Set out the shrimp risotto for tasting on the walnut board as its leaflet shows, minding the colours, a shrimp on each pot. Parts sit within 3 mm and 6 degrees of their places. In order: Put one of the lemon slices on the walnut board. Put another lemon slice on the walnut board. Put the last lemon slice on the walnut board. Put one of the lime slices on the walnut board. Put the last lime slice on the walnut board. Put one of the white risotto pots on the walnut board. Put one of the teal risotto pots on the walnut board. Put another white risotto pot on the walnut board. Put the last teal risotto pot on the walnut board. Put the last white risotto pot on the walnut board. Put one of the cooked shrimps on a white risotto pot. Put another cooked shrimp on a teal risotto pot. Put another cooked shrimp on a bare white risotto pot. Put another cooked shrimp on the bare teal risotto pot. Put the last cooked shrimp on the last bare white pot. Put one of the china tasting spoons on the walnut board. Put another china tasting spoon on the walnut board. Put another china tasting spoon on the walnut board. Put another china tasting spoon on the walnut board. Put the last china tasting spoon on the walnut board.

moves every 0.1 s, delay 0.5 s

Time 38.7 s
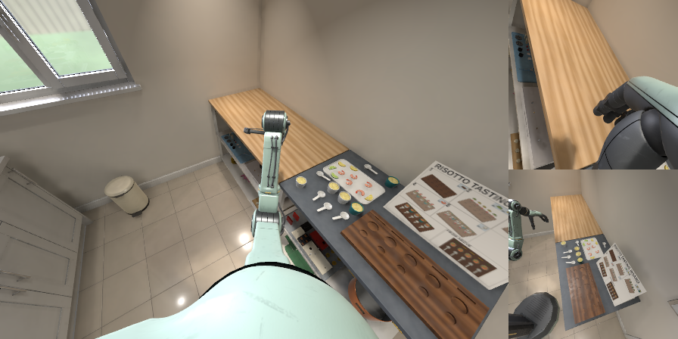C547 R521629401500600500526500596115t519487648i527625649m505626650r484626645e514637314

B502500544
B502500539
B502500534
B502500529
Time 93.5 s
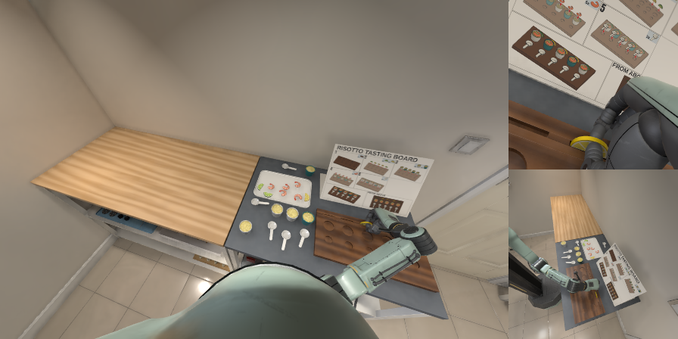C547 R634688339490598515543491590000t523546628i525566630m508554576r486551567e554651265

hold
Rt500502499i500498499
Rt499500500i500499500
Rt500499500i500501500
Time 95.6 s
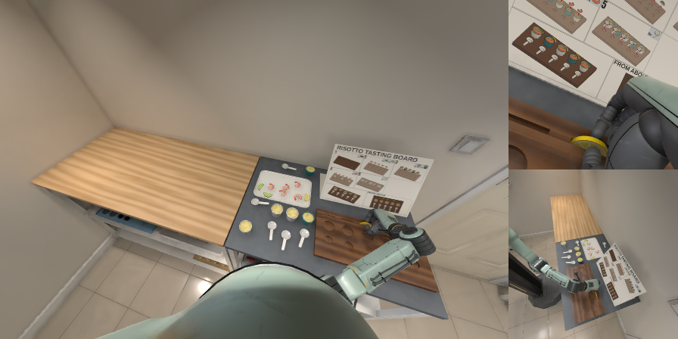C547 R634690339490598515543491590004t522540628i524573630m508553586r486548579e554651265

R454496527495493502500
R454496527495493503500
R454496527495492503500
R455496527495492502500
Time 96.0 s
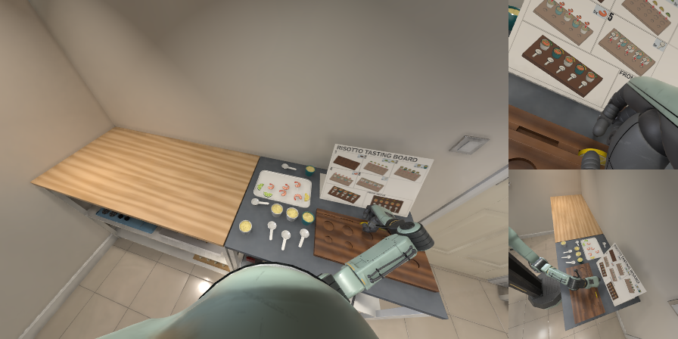C547 R628686342488598513540493591013t522533629i523579630m508553588r486548580e552651267

R455496527495493502500
R454496528495493502500
R454496527495493502500
R460498524496493502500
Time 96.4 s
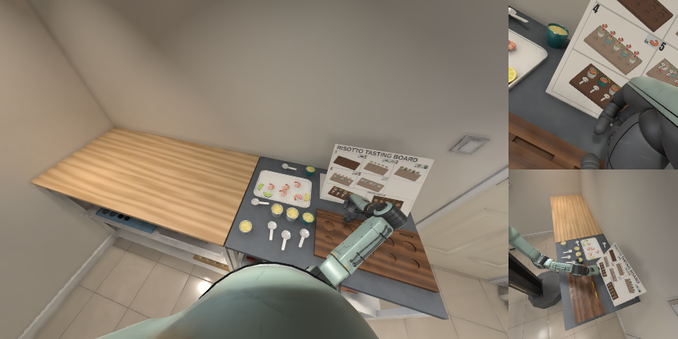C547 R608684353485599504531501595016t522532629i523581630m508552590r486548580e546653272

R469501518497495502500
R480503511498497501500
R492501505
hold
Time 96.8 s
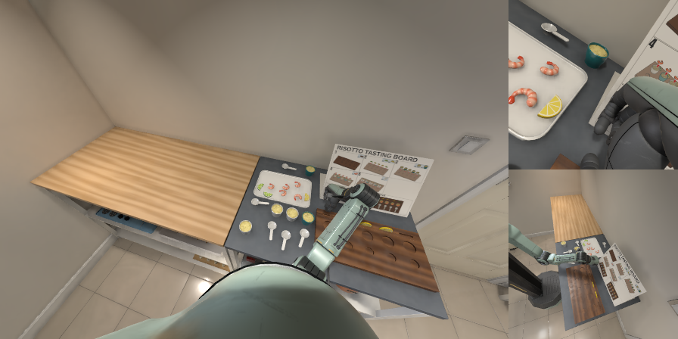C547 R587682365482598494519510598016t522532629i523581630m508552590r486548580e540653280

hold
hold
R499505500500507500500
R497509500500513500500
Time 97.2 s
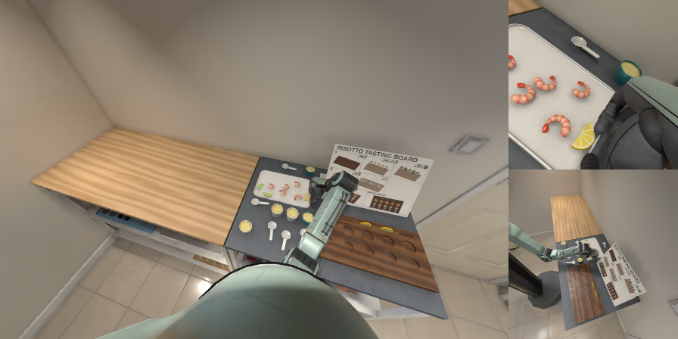C547 R573682373481597487512516598016t522532629i523581630m508552590r486548580e536652285

R496509500500514500500
R497507500500512500500
R498506501500511500500
R498508501500512500500
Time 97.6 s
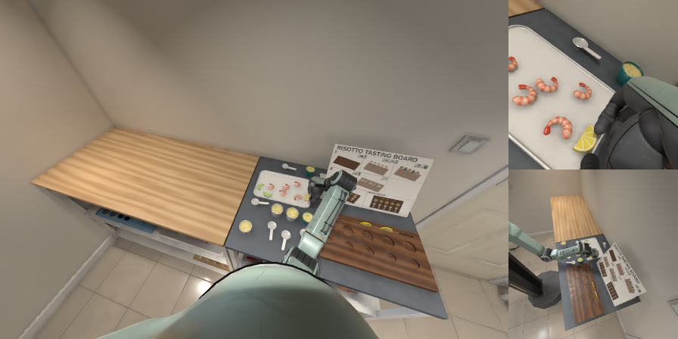C547 R572682373481597487511515598016t522532629i523581630m508552590r486548580e536652286

R498510501500513500500
R497511500500512500500
R497511500500508499500
R498510501
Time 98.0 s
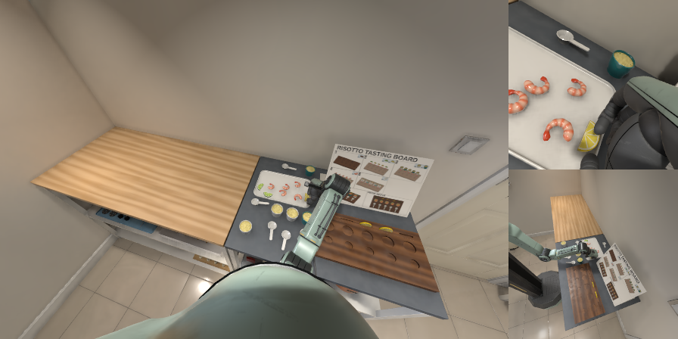C547 R571685374479597491530516594016t522532629i523581630m508552590r486548580e532654282

R498507503500501500500
R497502506
R499501510
R502501512
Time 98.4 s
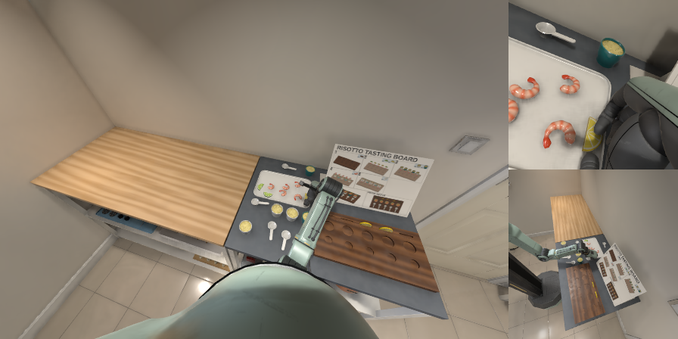C547 R570690374477597495547516587016t522532629i523581630m508552590r486548580e529657280

R506500509i500501501
R507501505
R505501502
Ri499501502
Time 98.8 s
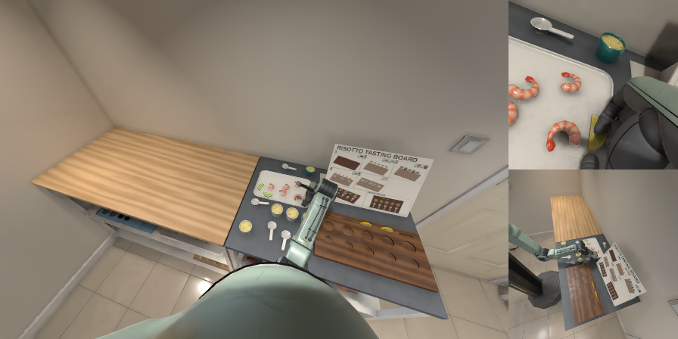C547 R569692376477597496550516585016t522532629i523581630m508552590r486548580e527657280

Ri499502502
hold
R500500500
R500494501500505500500
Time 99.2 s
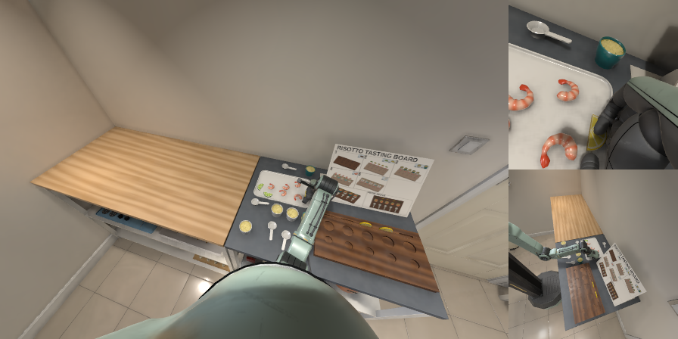C547 R571693379477597495550516585015t522532629i523580630m508552590r486548580e529655283

R499487502500511500500
R498487502500518500500i500500499
R498491502500524500500
R498494503500527500500
R498496503499527500500
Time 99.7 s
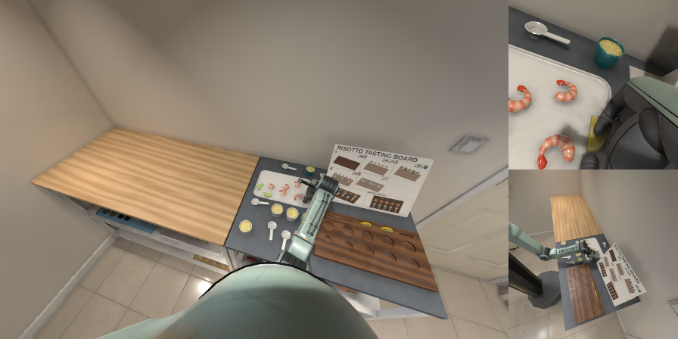C547 R572692380477597496550516585016t522532629i523580631m508552590r486548580e530655283

R497496503499527500500
R497496503500527499500
R497496503500527499500
R497496503499527500500
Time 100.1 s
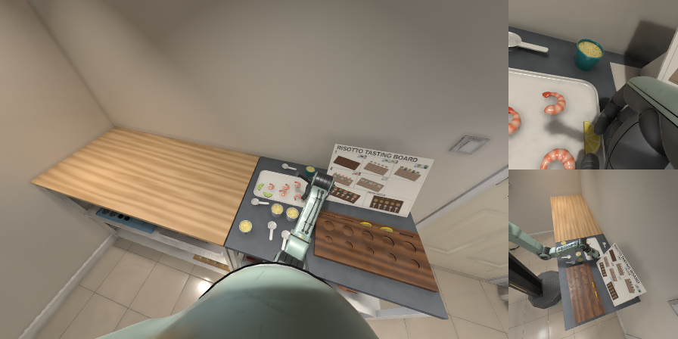C547 R571687381477597502571515569016t522532629i523582631m508552590r486548580e527655284

R497496504499526500500
R497496504499525500500
R498499503499521500500
R498502502500516500500
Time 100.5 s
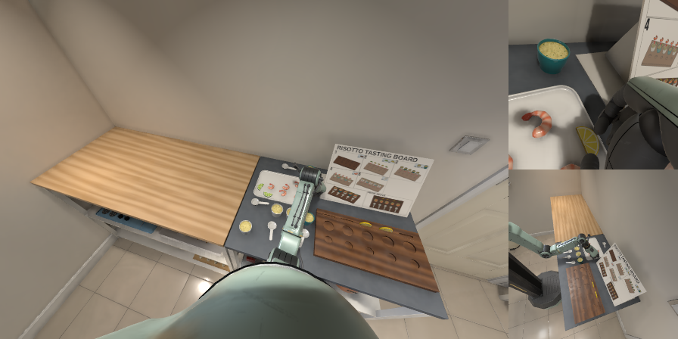C547 R570686382479597512593516533016t522532629i523582631m508552590r486548580e523655287

R499503501500509500500
hold
hold
R501510500
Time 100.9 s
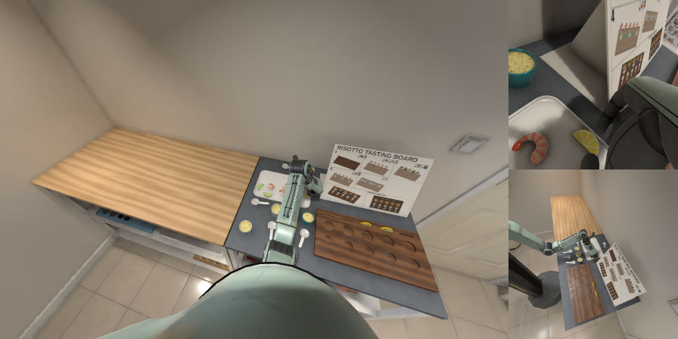C547 R569684384486597519599516493016t522532629i523582631m508552590r486548580e521652293

R501519500
R500519500
R499513500
R497507501
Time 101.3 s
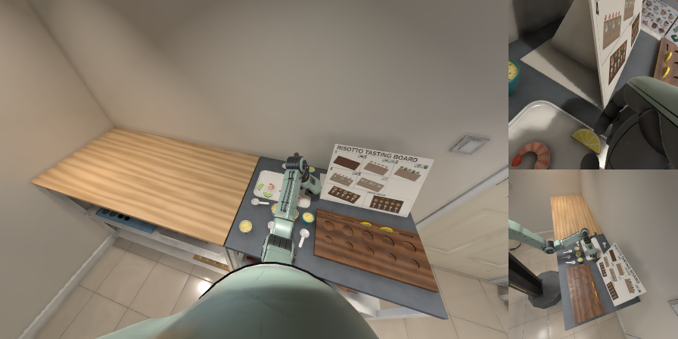C547 R569685385489597521596516478016t522532629i523582631m508552590r486548580e521650297

R494503503
R493501506
R494501509
R494501510
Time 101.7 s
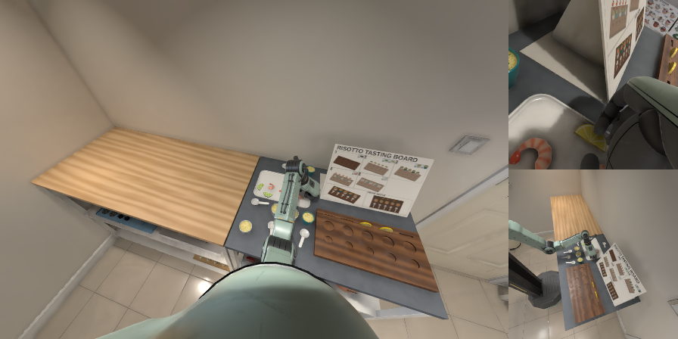C547 R569691385489597520596516478016t522532629i523582631m508552590r486548580e520651295

R493501510i500500501
R493501508
R494501506
hold
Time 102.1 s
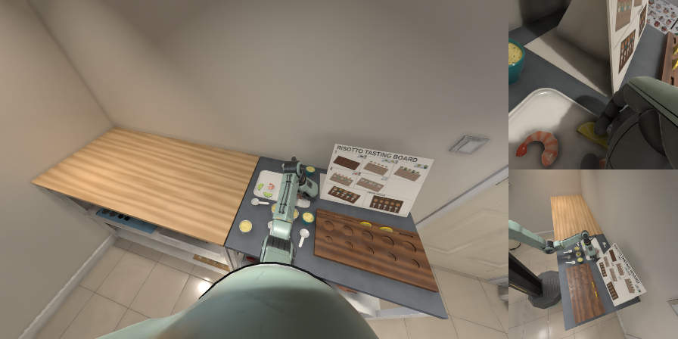C547 R567692387489597521596516479016t522532629i523581630m508552590r486548580e520650296

R499501501
hold
Ri500501501
R500500499500500500500
